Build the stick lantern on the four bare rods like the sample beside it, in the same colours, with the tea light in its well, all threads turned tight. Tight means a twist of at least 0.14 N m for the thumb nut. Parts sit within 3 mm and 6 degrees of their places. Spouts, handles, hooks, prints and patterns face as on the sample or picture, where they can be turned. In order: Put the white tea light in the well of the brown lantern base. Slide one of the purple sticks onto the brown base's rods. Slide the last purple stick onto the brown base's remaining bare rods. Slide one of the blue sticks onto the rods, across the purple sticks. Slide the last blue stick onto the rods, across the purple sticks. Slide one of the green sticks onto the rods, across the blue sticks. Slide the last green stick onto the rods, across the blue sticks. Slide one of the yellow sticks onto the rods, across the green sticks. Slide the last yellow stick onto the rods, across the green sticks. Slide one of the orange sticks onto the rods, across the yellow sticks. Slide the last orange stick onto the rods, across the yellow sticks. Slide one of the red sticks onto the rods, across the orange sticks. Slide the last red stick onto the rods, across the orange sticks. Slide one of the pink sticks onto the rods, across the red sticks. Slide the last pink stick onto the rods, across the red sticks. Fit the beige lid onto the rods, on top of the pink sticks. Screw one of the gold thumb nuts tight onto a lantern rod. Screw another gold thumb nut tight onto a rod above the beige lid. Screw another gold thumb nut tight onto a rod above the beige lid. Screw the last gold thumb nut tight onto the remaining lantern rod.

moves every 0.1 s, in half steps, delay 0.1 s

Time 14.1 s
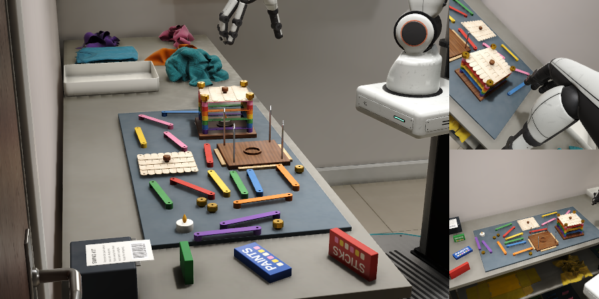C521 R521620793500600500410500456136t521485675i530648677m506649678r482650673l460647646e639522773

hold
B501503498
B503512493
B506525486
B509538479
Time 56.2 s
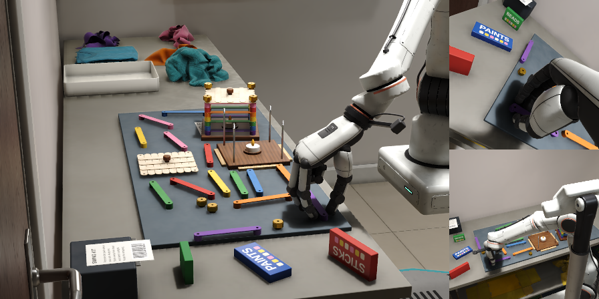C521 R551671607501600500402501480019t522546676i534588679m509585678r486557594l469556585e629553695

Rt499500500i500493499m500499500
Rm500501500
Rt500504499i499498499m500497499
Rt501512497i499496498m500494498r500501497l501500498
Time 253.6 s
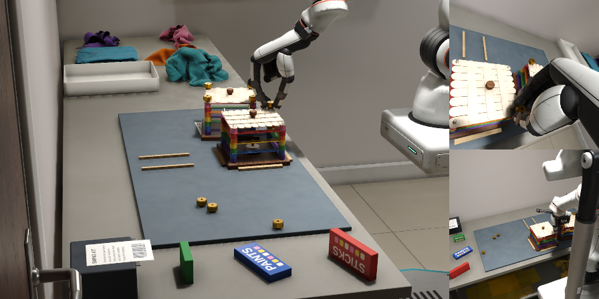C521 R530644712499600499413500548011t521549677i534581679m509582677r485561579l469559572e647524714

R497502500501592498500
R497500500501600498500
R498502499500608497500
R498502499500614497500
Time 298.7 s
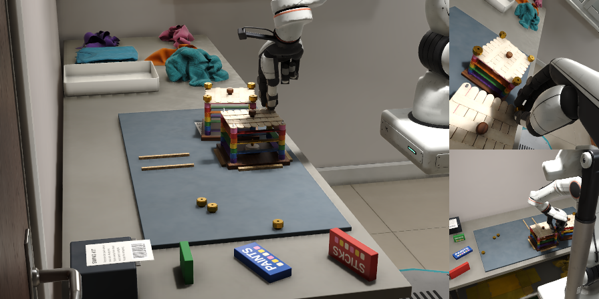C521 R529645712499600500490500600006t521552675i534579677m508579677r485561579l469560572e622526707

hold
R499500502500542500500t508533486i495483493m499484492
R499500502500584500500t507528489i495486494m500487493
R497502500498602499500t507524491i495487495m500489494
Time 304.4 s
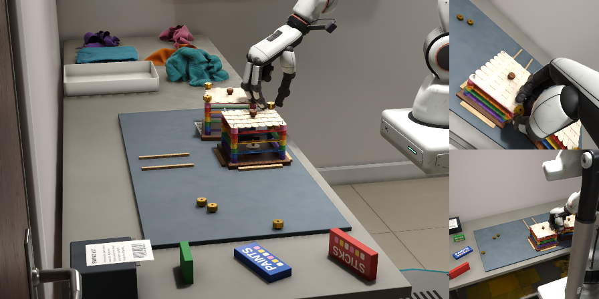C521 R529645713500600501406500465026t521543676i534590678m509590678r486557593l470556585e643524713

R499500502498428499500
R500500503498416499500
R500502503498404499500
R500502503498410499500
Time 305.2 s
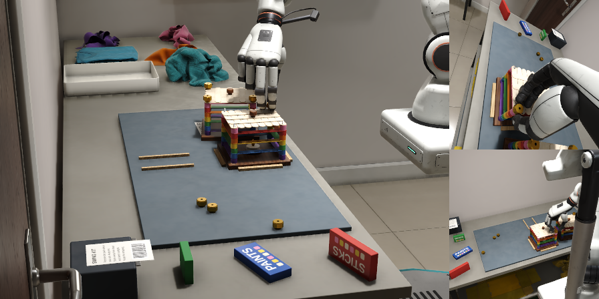C521 R529645713500600500475500403026t521543676i534590678m509590678r486557593l470556585e617527721

hold
hold
R501498498500504500500m500499500
R501498498500506500500t500504500i500496500m500495500
R502500501500508500500
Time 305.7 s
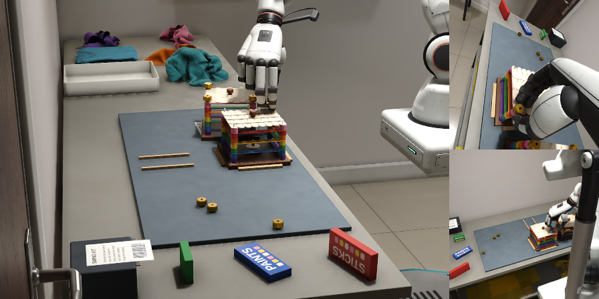C521 R529645713500600500474500404026t521543676i534590678m509590678r486557593l470556585e617527721

R502500501500508500500i500496500m500495500
R502500501500508500500t500503500i500495500m500495500
R503500500500508500500t500498500i499500500m500495500
R503500500500510500500i500501500m500495500
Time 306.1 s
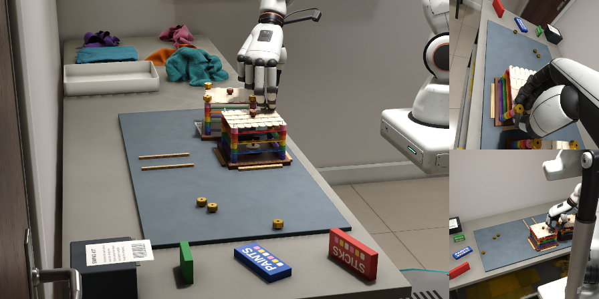C521 R529645713501600500468500405017t521546676i534586678m509584678r486557593l470556585e619527721

R502500501500518500500m500495500
R502500501502534501500m500495500
R502500501502544501500i500499500m500499500
R502500501500532503500t501509498i499496499m500497498r500500498l500500498
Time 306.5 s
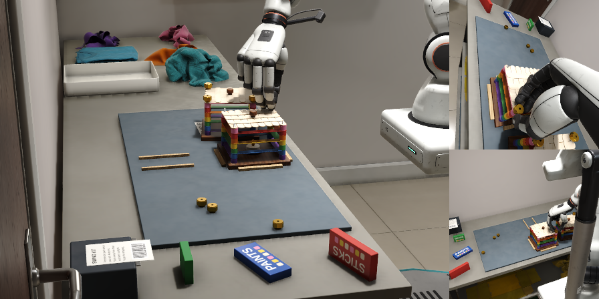C521 R529645713501600500454500411017t521544676i534586678m509579678r486557593l470556585e623526719

Rt502518495i498491497m499492495r500500496l500500496
Rt502524493i498489496m499489494r500500496l501500496
R503498500t501515496i499493498m499493497r500500496l501501496
R503498500500504500500i499492498m500495498r500500496l501501496
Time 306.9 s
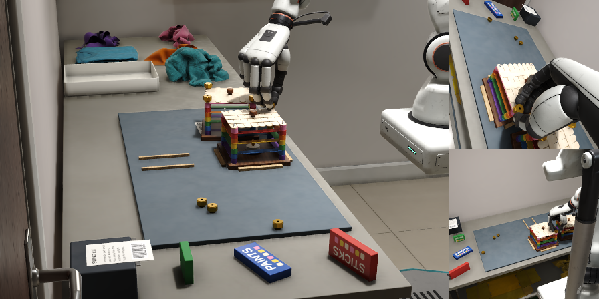C521 R529645713500600500442500419011t522548676i533584677m508576676r486557590l470556581e627525718

R501498498501528498500t501516495i498490497m500496498r500500496
R501498498500550500500t502519494i498488496m500494497r499501496l500501497
R503498500500538500500t503521493r499501496l500501497
R503498500502516501500t505522493i498488496m500492497r500501496l500501497
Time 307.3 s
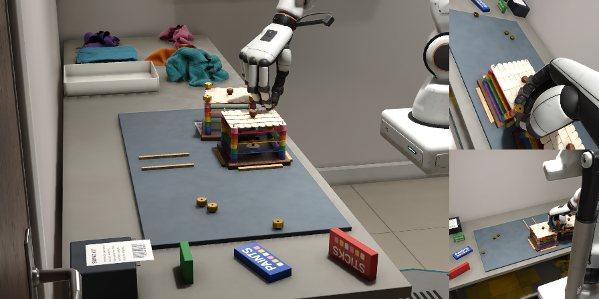C521 R529645713501600500427500431009t519549676i534583677m508575676r486557585l470557577e632524716

Rt506522493m500491496r500501497l500501497
Rr500502497l500501497
R501498498500504500500t507526491i497486495m499489495
R501498498500520500500t508528490i496485495m499488495r499502499
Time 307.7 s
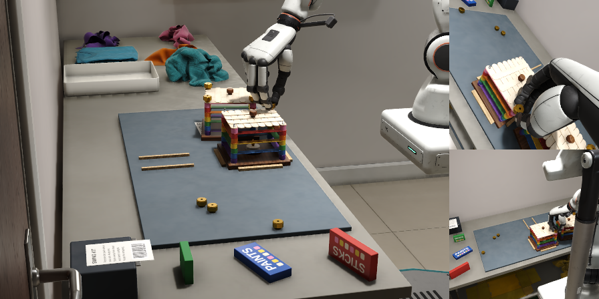C521 R529645714500600500423501437008t518550676i534583677m509575677r486558581l469559573e635524715

R501498498500536500500t508530489i496484494m498487494r499502499
R501498498499530502500t509530489
Rt511530489
Rt513530489
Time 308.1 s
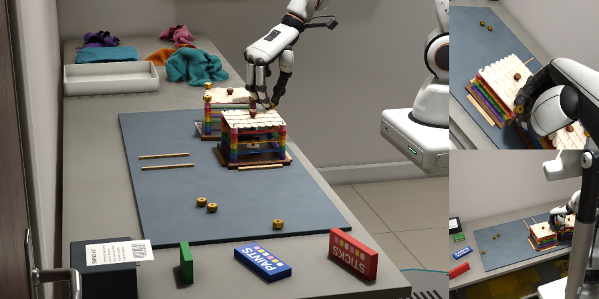C521 R529645713500600499413500451007t515550675i534581677m508575677r486561580l469559572e639524714

hold
Rt510523493i497488496m500491496
Rt503508498i499496499m500497499
Rt500499500i500501500m500501500
Rt500499500i500501500m500501500
Rt500499500i500502500m500502500
Rt501499500i500502500m500502500
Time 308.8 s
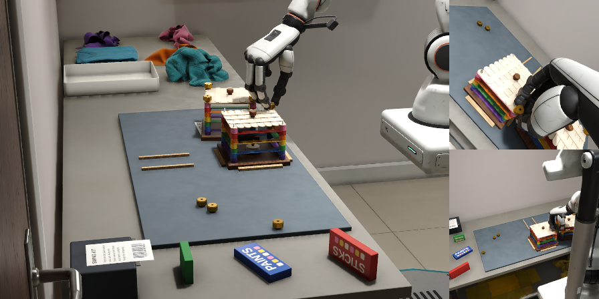C521 R529645713500600499412500452011t515547676i534583678m507576677r486561580l469559572e640524714

Rt502495500i500506500m500508500r500499502l500499502
Rt505493500i500507500m501515500r501496505
Rt506493500i500505500m501513500r500497509l501497507
Rt504499500m501506500r500500506l501499504
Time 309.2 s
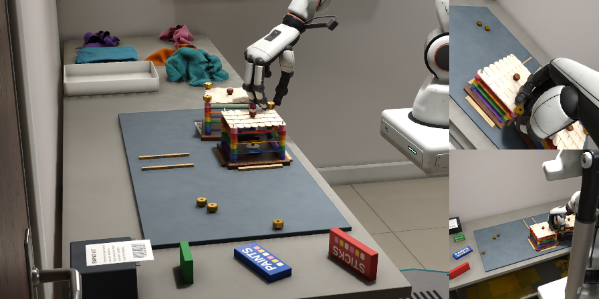C521 R529645713500600499412500452025t518542676i534590678m508587677r486558583l469558574e640524714

Rr500500504l501498508
Rr500500503
Rt500502501l501499505
Rt500501501m500500501r500500503
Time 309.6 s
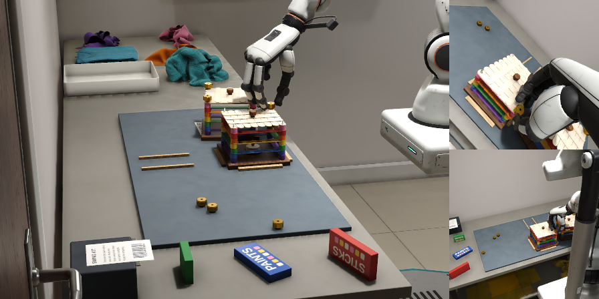C521 R529645713500600499412500452027t521542676i534590678m509590677r486557590l469556583e640524714

Rr500500503l501500502
Rr500500503
R506500495
R511502488
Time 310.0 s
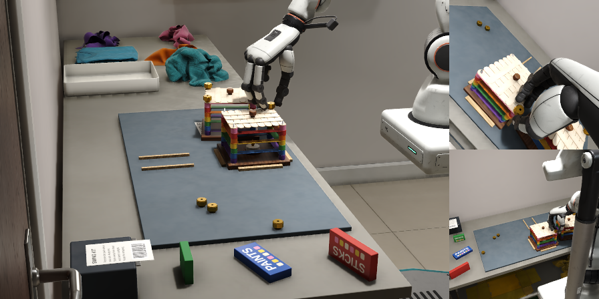C521 R529645713500600499412500452026t521543677i534590678m509590678r486557593l470555585e640524714

hold
R504500498501500498500
hold
Ri499500501
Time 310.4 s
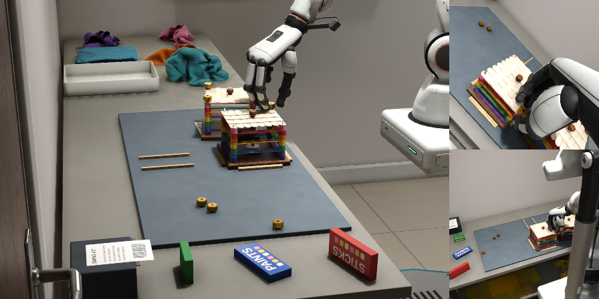C521 R530645712500600500412500452026t521543677i534590678m509590678r486557593l470555585e641523714

hold
hold
Rt501512500m497490498
hold
Rt501511500m498490498
